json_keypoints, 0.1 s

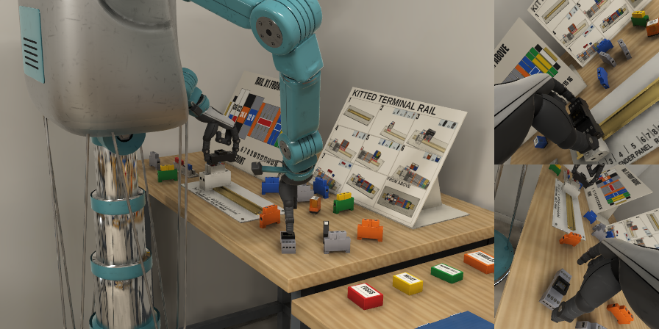R 272 -316 887, 0 0 -100, 52 86 0, 61, tips 15 -5 124, 15 98 125, 6 44 74. L 328 96 929, 0 1 -100, -100 0 0, 45, tips 15 -4 125, 15 -85 125, 6 -45 63. Base. Camera -498 -1468 1402, 48 83 -27, 87 -50 0
{"right": {"points": [272.4, -316.3, 1007.1, 251.4, -351.0, 887.1, 293.2, -281.7, 887.1], "thumb": [14.8, -4.9, 124.3], "index": [15.3, 98.4, 125.2], "middle": [6.1, 43.6, 74.1]}, "left": {"points": [327.5, 94.7, 1049.5, 294.9, 95.9, 929.5, 360.3, 96.0, 929.5], "thumb": [15.2, -4.5, 124.7], "index": [15.0, -85.0, 125.4], "middle": [6.4, -44.6, 63.2]}, "base": [0.0, 0.0, 0.000]}

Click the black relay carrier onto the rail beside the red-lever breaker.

{"right": {"points": [272.3, -316.4, 1007.1, 251.4, -351.0, 887.1, 293.1, -281.8, 887.1], "thumb": [14.5, -5.2, 124.2], "index": [14.8, 97.9, 124.9], "middle": [6.1, 43.6, 74.2]}, "left": {"points": [325.9, 93.9, 1033.4, 302.9, 96.3, 913.1, 352.7, 95.9, 913.9], "thumb": [18.2, -49.4, 115.6], "index": [19.0, -42.0, 113.4], "middle": [6.4, -44.7, 63.1]}, "base": [0.0, 0.1, 0.000]}
